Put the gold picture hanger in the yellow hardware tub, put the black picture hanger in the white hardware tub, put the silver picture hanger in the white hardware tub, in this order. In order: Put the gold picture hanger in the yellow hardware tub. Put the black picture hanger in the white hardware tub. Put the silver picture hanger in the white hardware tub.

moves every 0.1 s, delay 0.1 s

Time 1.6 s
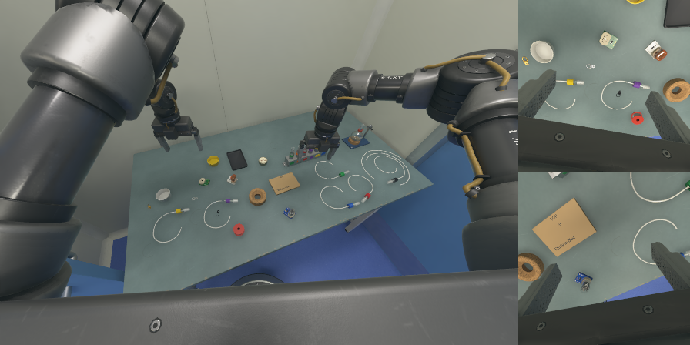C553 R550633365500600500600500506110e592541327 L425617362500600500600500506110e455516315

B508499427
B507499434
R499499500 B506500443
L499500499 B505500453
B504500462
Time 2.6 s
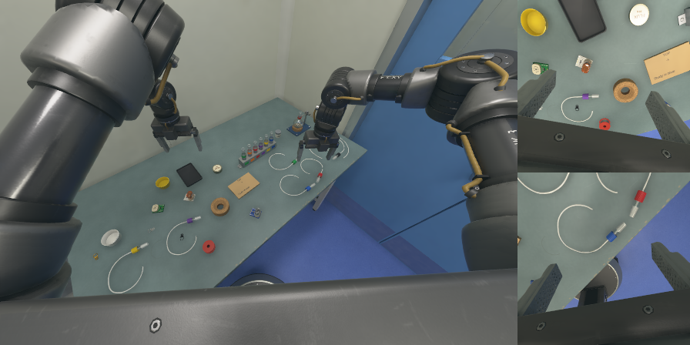C553 R549633366500600500600500506110e591541328 L424617362500600500600500506110e455516315

hold
hold
hold
L491504490500496500487
L479509480500492500474
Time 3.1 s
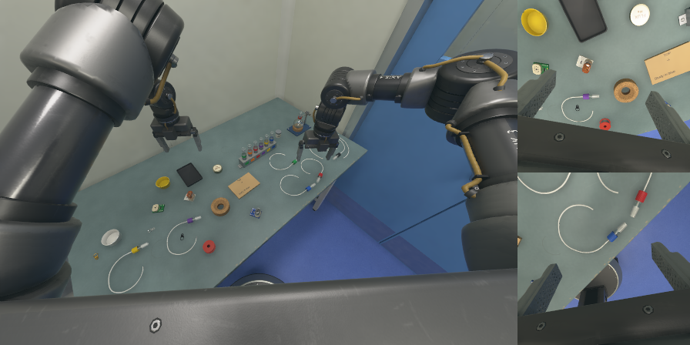C553 R549633366500600500600500506110e591541328 L424617361500600500600500508109e455516315

L467514469500488500500
L461517463500485500478
L457519458500483500500e481502506
L456519457500483500487e475503507
L455519456500483500500e471505508
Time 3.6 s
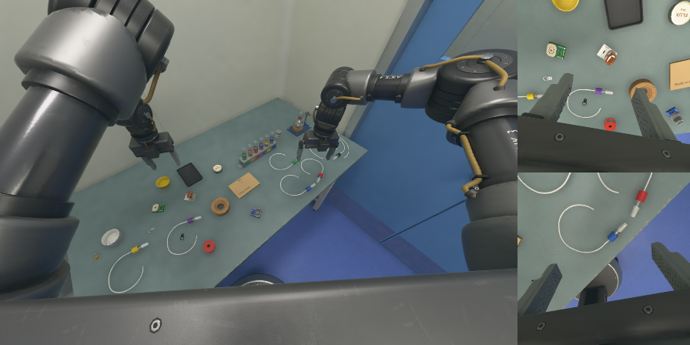C553 R549633366500600500600500506110e591541328 L406625344500600500595500531059e448517317

L456520457500483500487e468507508
L456520457500483500500e465511509
L456520457499482500488e466520510
L456519457499482501500e466526510
L457519457499483501500e466531509
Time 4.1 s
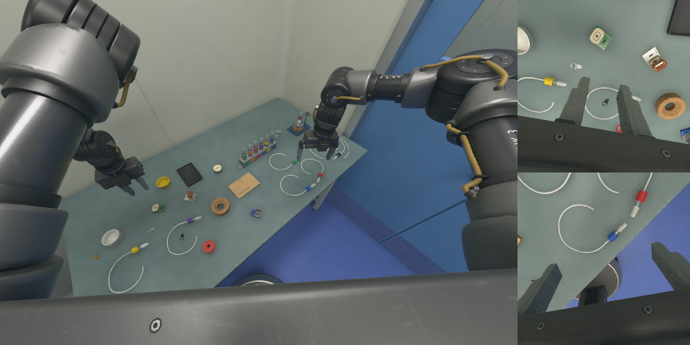C553 R549633366500600500600500506110e591541328 L385634323500600500582500557034e432524322

L457519457500485500500e460529507
L457520457500488500500e451526502
L456519457500492500500
L456520457
L456521457
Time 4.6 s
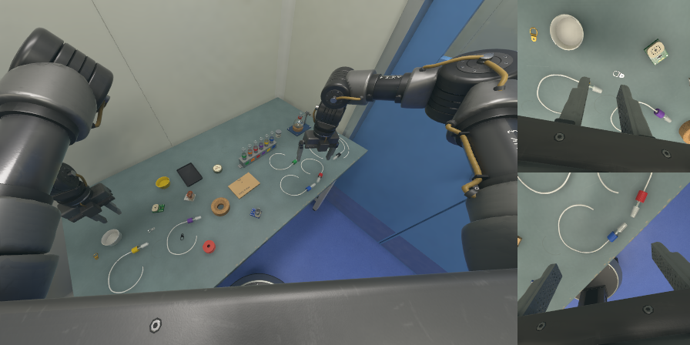C553 R549633366500600500600500506110e591541328 L365644302500600500571500571034e409536322

L458524459
L460529461e457549489
L463533464e467562488
L469536468e472557486
L475534475e472541483
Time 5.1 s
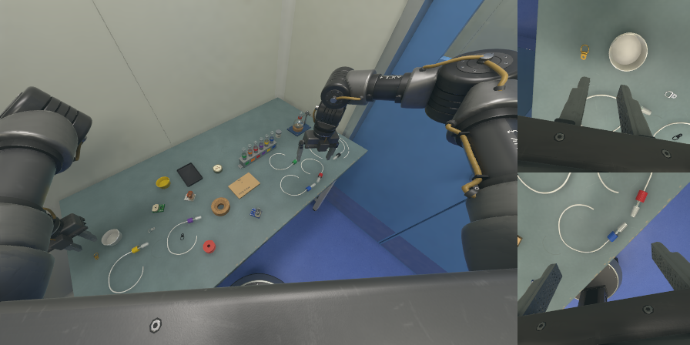C553 R549633366500600500600500506110e591541328 L347658284500600499571500570034e389559316

L485522485e482522488
hold
hold
hold
hold
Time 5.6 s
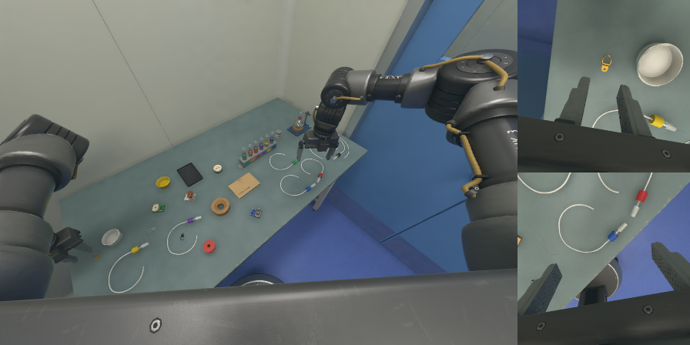C553 R549633366500600500600500506110e591541328 L343664280500600500571500570034e384564313

hold
L497511502500501500500
L496521505500502500500e504522498
L496529506500502500500e505535495
L497530505501502500500
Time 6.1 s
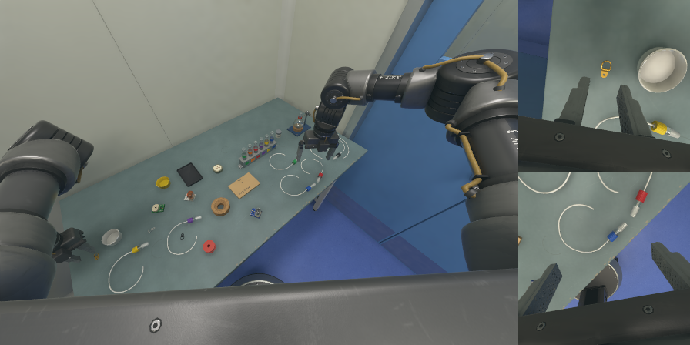C553 R549633366500600500600500506110e591541328 L342670282500600500572500569034e385571312

L497527503e504529494
L499521501e506525495
L500514500e507519497
L501509500
hold
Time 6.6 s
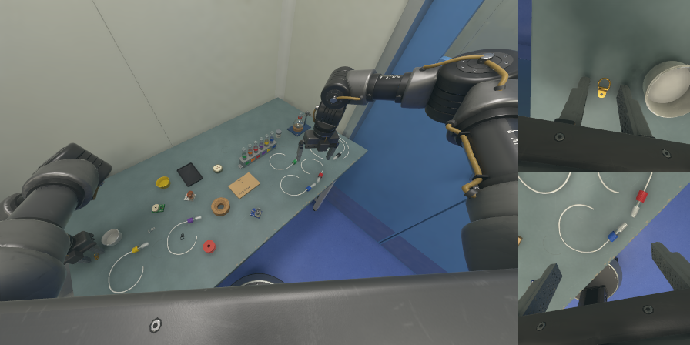C553 R549633366500600500600500506110e591541328 L341679283500600500573500568034e387582310

L500502500
hold
hold
L500502500500500500466
hold
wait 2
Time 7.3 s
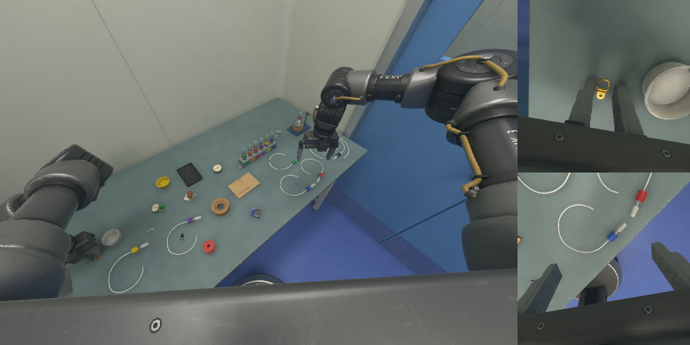C553 R549633366500600500600500506110e590541328 L341679283499600500573500568014e387582310

hold
hold
hold
hold
L499492499
L499479499
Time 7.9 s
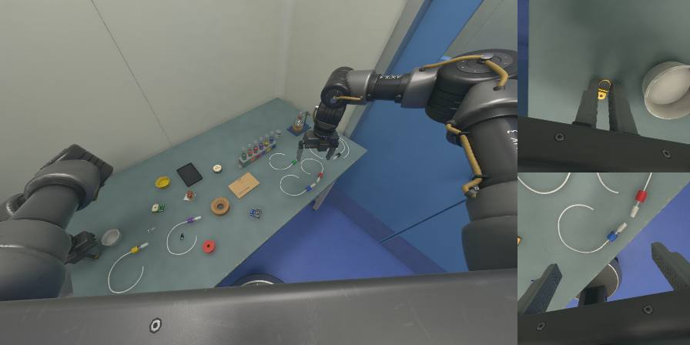C553 R549633366500600500600500506110e591541328 L341679283500600500573500568014e387582310

L500463502
L503456506
L511461520500502500500
L520473536499504500500
L526487550499505499500e539480520
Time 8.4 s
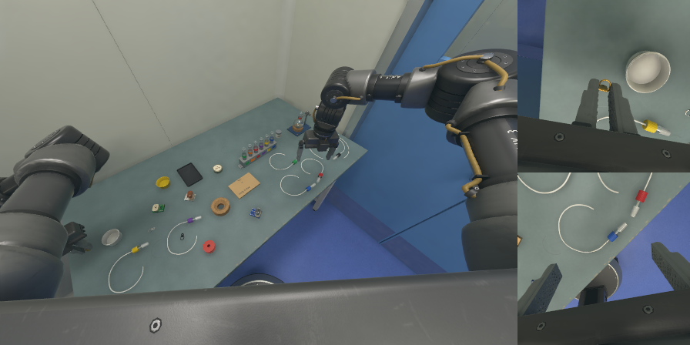C553 R549633366500600500600500506110e591541328 L344662290500600500574500567014e393570316

L527496554500506500500e540485517
L528500555500506500500
L528500553500506500500
L528499554501505500500
L528500554501506500500
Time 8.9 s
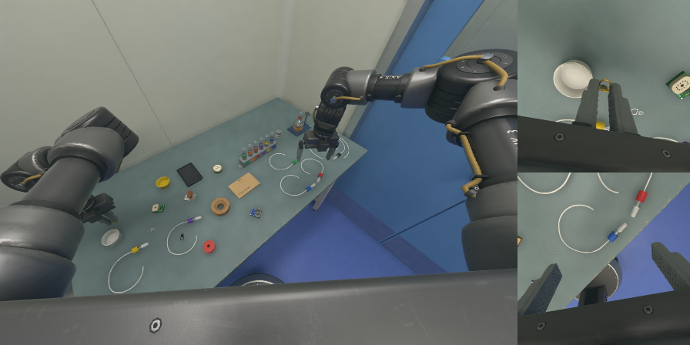C553 R549633366500600500600500506110e591541328 L357661315500600500580500560014e411565323

L528500554500506500500
L528500555500506500500e522492504
L528500554500505500500
L528500554501505500500
L528501554501506500500
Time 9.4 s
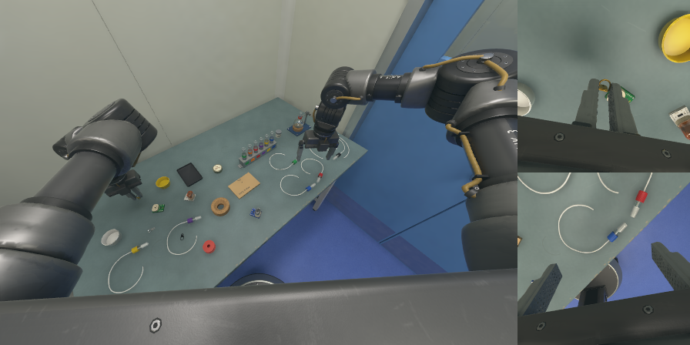C553 R549633366500600500600500506110e591541328 L370661341500600500585500552014e421562325

L527504552501506500500
L524511546
L520516538500502500500
L512513523
hold
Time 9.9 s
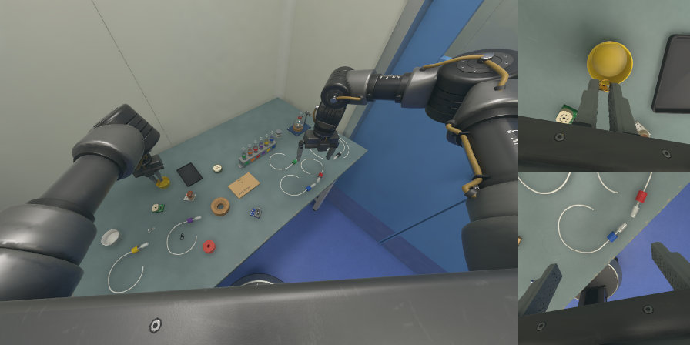C553 R549633366500600500600500506110e591541328 L381666361500600499588501547014e419566324

L500501501
hold
hold
L498510500
L496519499
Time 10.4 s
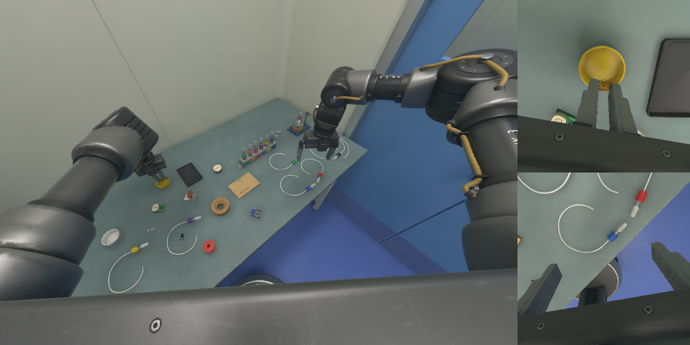C553 R549633366500600500600500506110e591541328 L381667362500600500588500547014e418567324

L496523498
L498518499
L499512501
L499507502
L499505504
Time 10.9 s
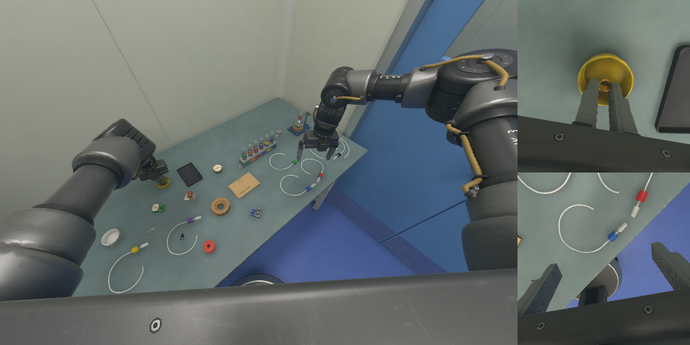C553 R549633366500600500600500506110e591541328 L380675362500600500588500547014e414574322

L498505504
L498507503
L498508501
L500505501
L500501501
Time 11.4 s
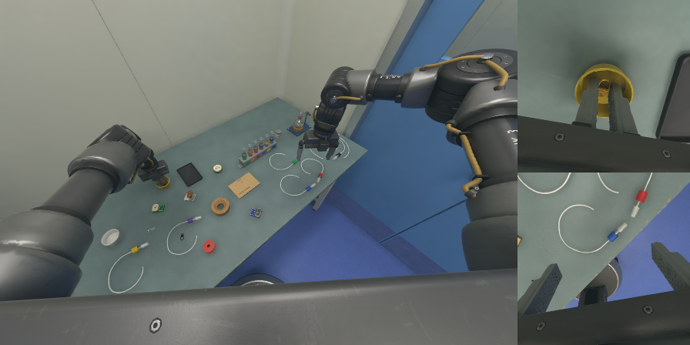C553 R549633366500600500600500506110e591541328 L379678363500600500588500547014e411577320

hold
hold
hold
hold
L500499500500500500510
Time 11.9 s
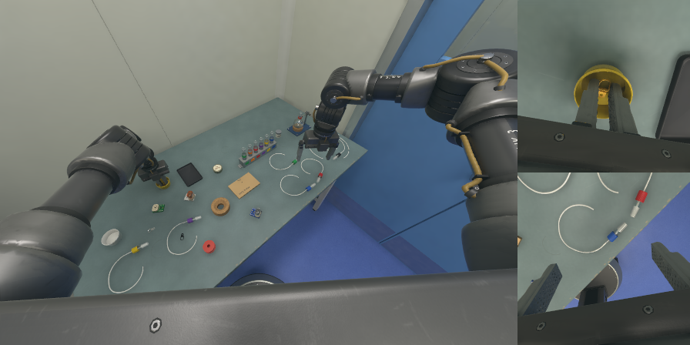C553 R549633366500600500600500506110e591541328 L379678363500600500588500547014e410577320

L500499500500500500504
hold
hold
hold
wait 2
L500490500
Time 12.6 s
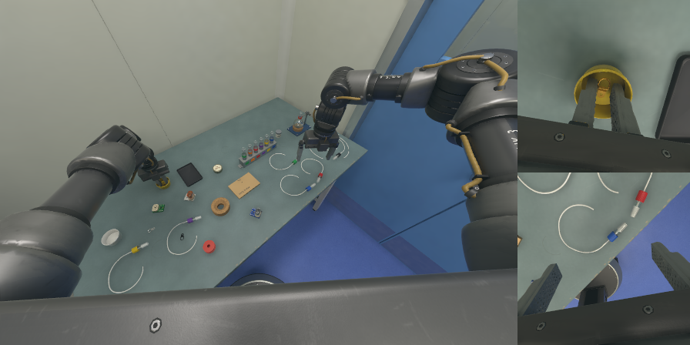C553 R549633366500600500600500506110e591541328 L379677363500600500588500547018e410576320

L501479499e512479507
L502465498
L506461492
L514466479500502500500
L523479465500504500500
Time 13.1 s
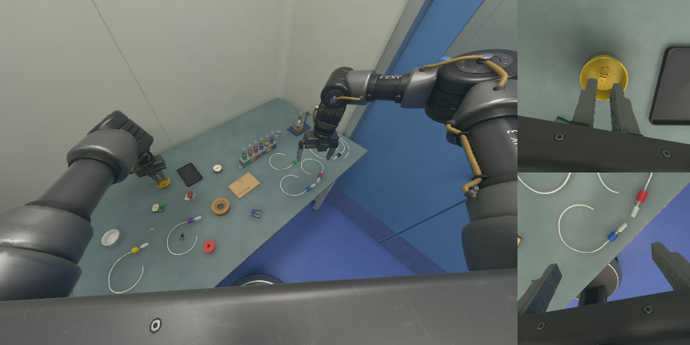C553 R549633366500600500600500506110e591541328 L380665362500600500588500547018e421564324

L529490455500506500500
L530496452499506500500e552495498
L530500451499506500500e546497496
L530501451499506500500
L531502450499506500500
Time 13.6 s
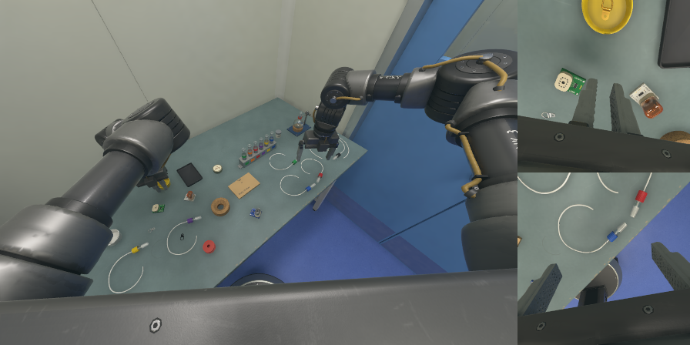C553 R549633366500600500600500506110e591541328 L393661341500600501592500539018e446562324

L531501451499506500516e537496492
L531501451499506500500e523479496
L531500451499506500500e512465499
L531501451499506500500e507467500
L531504452499506500500e505476499
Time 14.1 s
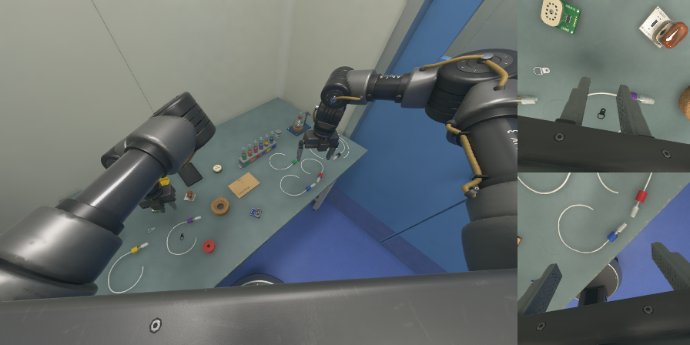C553 R549633366500600500600500506110e591541328 L408661318500600501596500529034e456552322

L527510457499504500500e503492500
L522512466e502500500
L513511479
hold
L500501499
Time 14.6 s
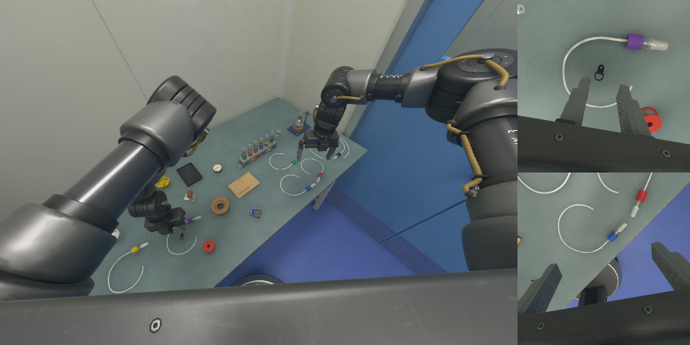C553 R549633366500600500600500506110e591541328 L419665302500600500597500525034e458551321

L500500499
hold
L500505499500501500500
L498514498
L497523496500502500500
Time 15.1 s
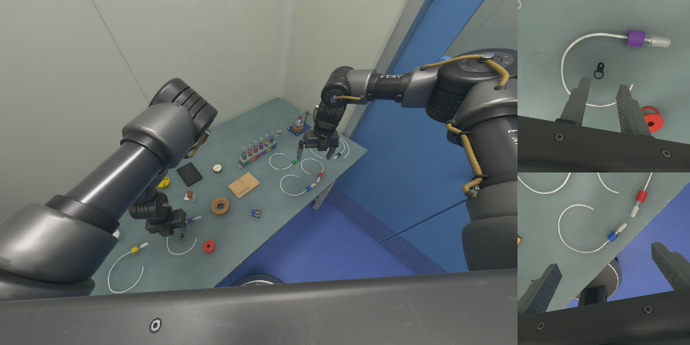C553 R549633366500600500600500506110e591541328 L419667301500600500597500524034e458553322

L497527496
L498526497
L499521498
L500514500
L500509500e496506500
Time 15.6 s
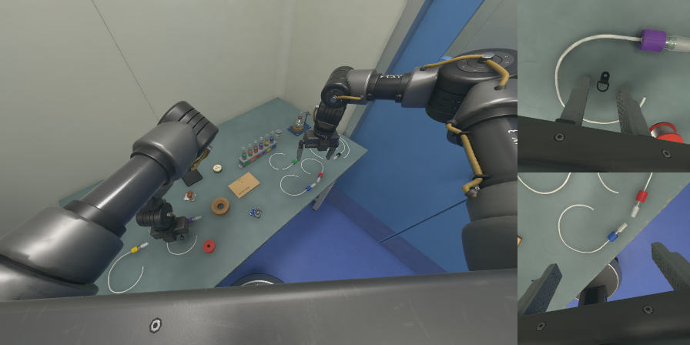C553 R549633366500600500600500506110e591541328 L418678300500600500597500523034e457563321

L500506500
hold
hold
hold
L500502500500500500466
hold
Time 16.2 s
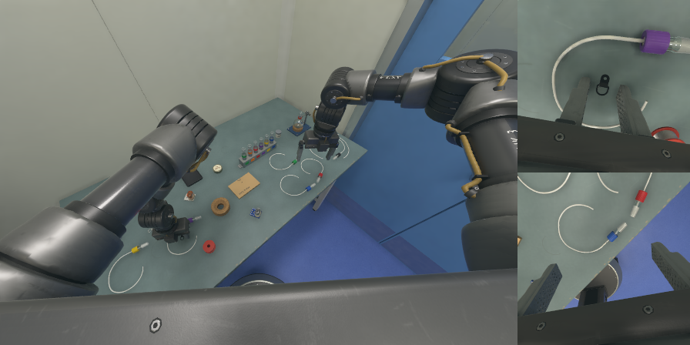C553 R549633366500600500600500506110e591541328 L418679300500600500597500523034e455564321

hold
hold
L499501501500500500508
hold
hold
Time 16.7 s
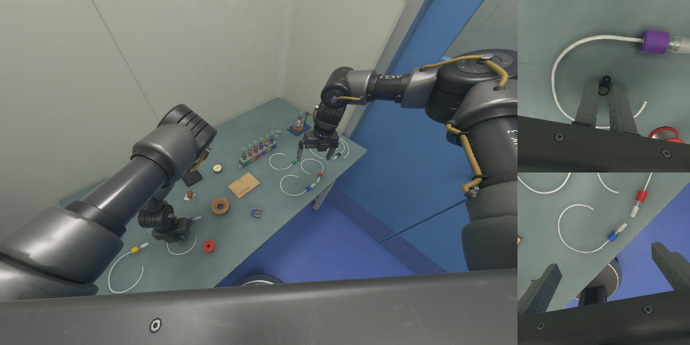C553 R549633366500600500600500506110e591541328 L418679300500600500597500523022e455564321

hold
hold
L500500500500500500478
hold
hold
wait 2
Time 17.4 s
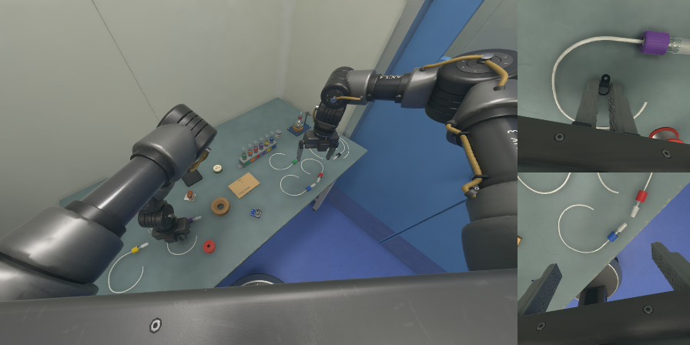C553 R549633366500600500600500506110e591541328 L418679300500600500597500523014e456564321

hold
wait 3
L500490500
L499478500
L498464500
L495459500500498500500
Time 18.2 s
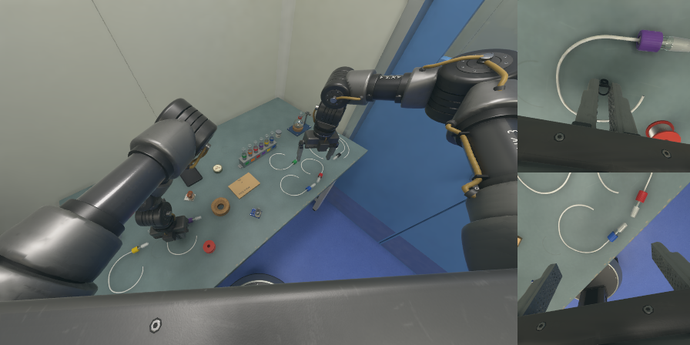C553 R549633366500600500600500506110e591541328 L418672300500600500597500523014e456558322

L484464499500486500500
L472475498500473500500
L463488498500460500500
L459496499500454500500
L459499499500452500500
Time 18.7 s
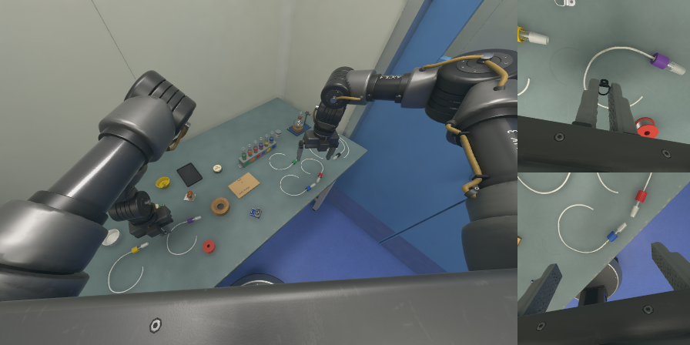C553 R549633366500600500600500506110e591541328 L405661300500600500577500564014e443549325

L460500498500452500500e463508504
Re500500500 L459500498500451500500e468514502
L460500498500454500500e472517501
L456500499501465500500e463512499
L453500498500478500500e457507497
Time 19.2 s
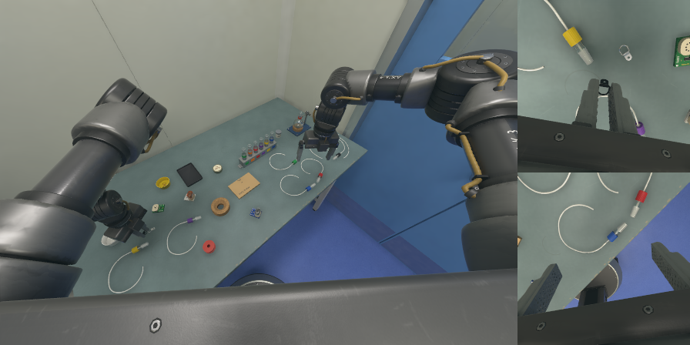C553 R549632366500600500600500506110e591541328 L386661299500600500513500599014e426554326

L446500498500490500500e449501495
L443501497
L440501498
L442504498
L449510498
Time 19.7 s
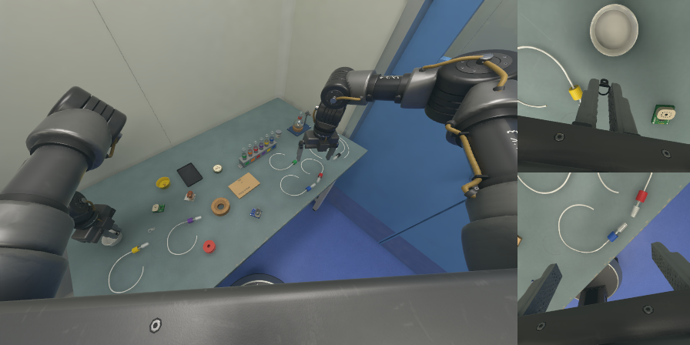C553 R549633366500600500600500506110e591541328 L359662298500600499504501600014e402557321

L459515498
L475512499
L489506500
hold
hold
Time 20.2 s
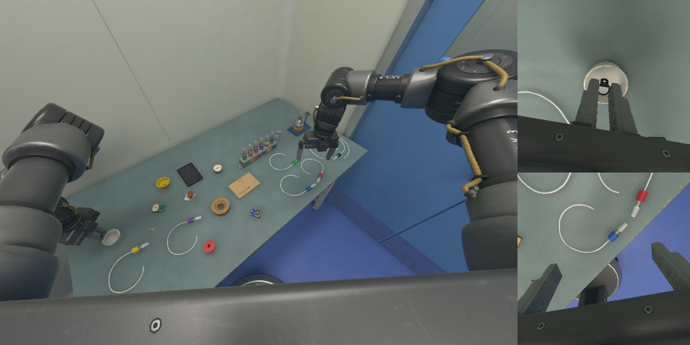C553 R549633366500600500600500506110e591541328 L348667297500600500504500600014e393562317

L501499500
hold
hold
L501509502500499500500
L501518504
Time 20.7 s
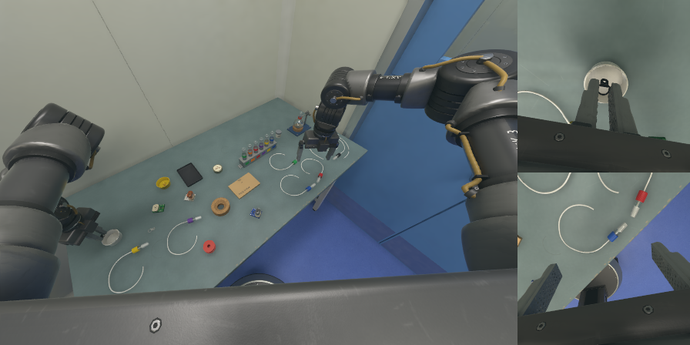C553 R549633366500600500600500506110e591541328 L348667298500600500504500600014e393562318

L501522504
L499519502e498513497
L501513500e498507498
L503508499
L505505500
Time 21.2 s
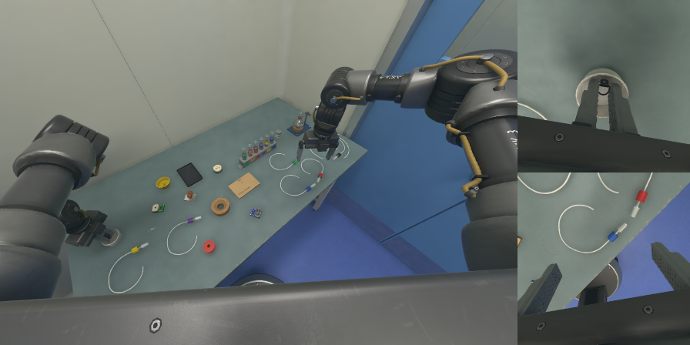C553 R549633366500600500600500506110e591541328 L348675298500600500503500600014e393567316

L505505500
L504507500
L502507500
L501505500
hold
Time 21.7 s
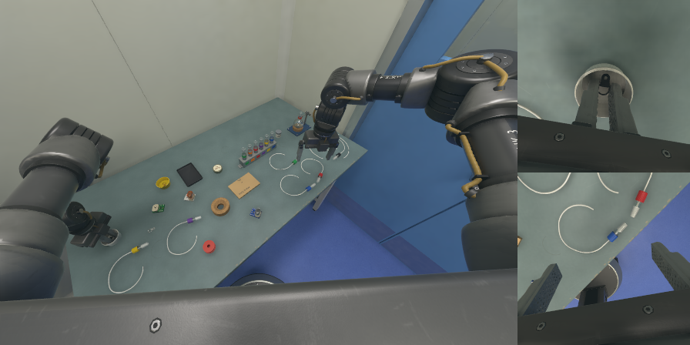C553 R549633366500600500600500506110e591541328 L350678298500600500503500600014e394569316

hold
hold
hold
hold
hold
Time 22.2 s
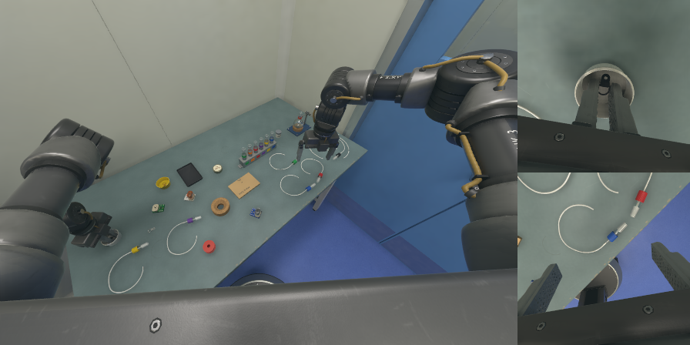C553 R549633366500600500600500506110e591541328 L350678298500600500503500600014e394570316

hold
hold
L500499500500500500510
L500499500500500500504
hold
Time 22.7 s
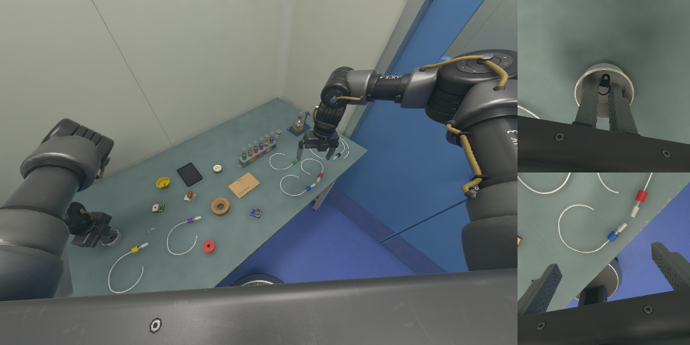C553 R549633366500600500600500506110e591541328 L350678298500600500503500600023e394569317

hold
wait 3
L500488500
L501476500
L505463502500499500500
L515459504500495500500e515463510
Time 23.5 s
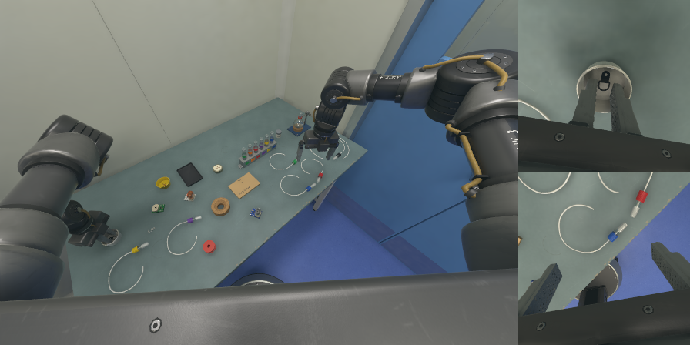C553 R549633366500600500600500506110e591541328 L350672298500600500503500600018e396564318

L531467509500482500500
L548481513500467500516
L558495516500458500500
Re500499500 L559502517500459500500e557497512
L553509515500470500500e556509508
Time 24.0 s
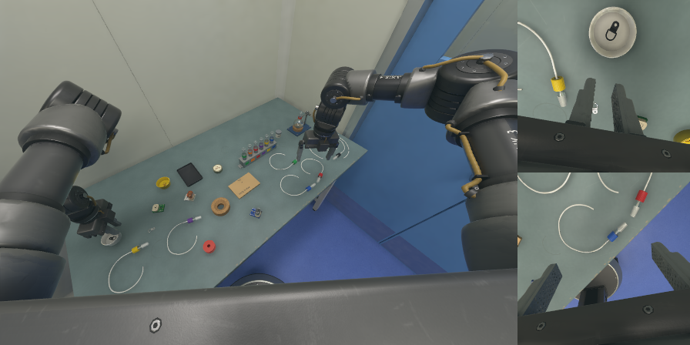C553 R549633366500600500600500506110e591541328 L368661304499600500461500592034e414552324

L544514512499483500500e553521504
L527512507500493499500e533519501
L511506503e514510500
L501501500
L500501500500500500500
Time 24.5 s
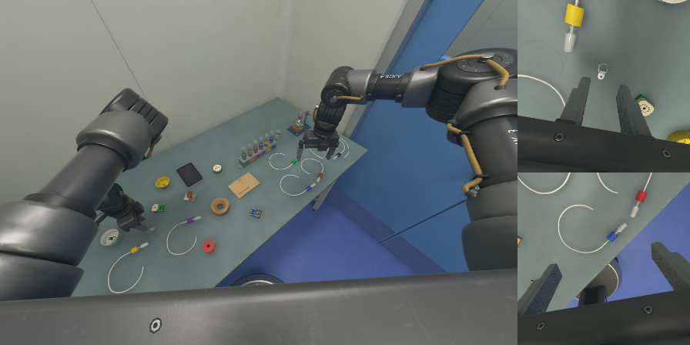C553 R549633366500600500600500506110e591541328 L383665308500600500442500582034e428558325

hold
hold
hold
L499509498
L499519497500501500500
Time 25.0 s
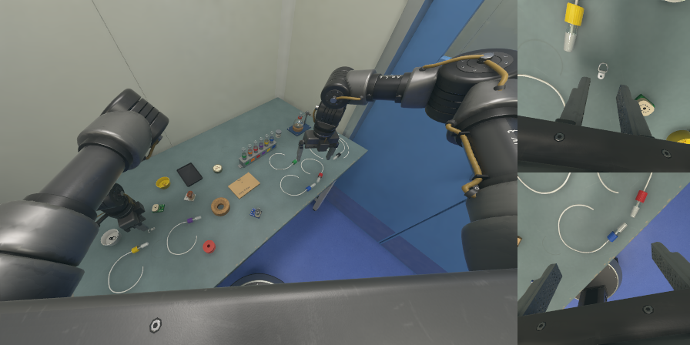C553 R549633366500600500600500506110e591541328 L383666308500600500442500582034e428559325

L499527497
L499527498500501500500
L500523499
L501517499e502520496
L500511500e505516497
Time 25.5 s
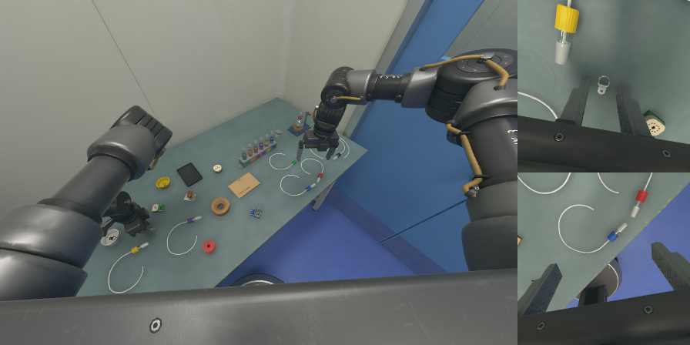C553 R549633366500600500600500506110e591541328 L383677307500600499443500582034e428569324

L500508500e506514497
hold
hold
hold
L500502500500501500466
hold
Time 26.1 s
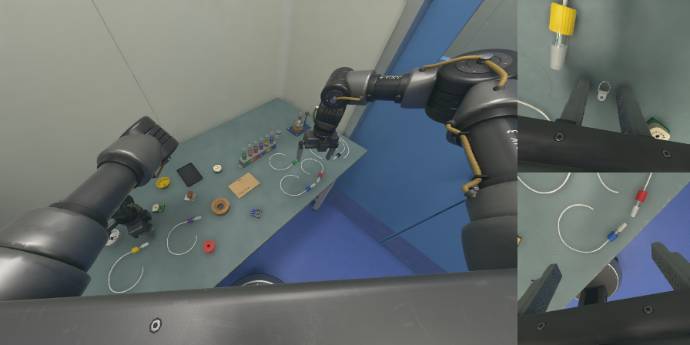C553 R549633366500600500600500506110e591541328 L383679307500600500443500582034e429573323

hold
hold
hold
hold
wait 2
L500491499
